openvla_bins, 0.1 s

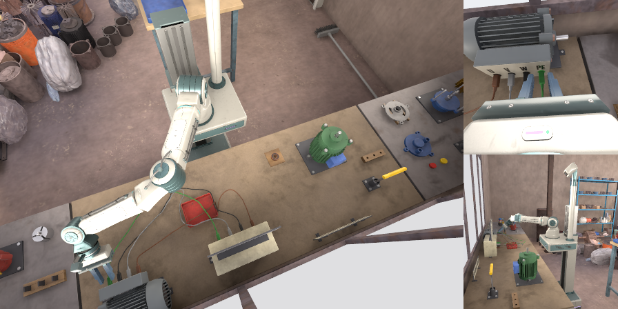R -462 455 829, 25 91 34, -93 32 -17, 28. Base. Camera 1044, 2 -40 -92

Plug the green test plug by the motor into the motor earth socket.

125 113 119 128 128 128 64 128 128 128
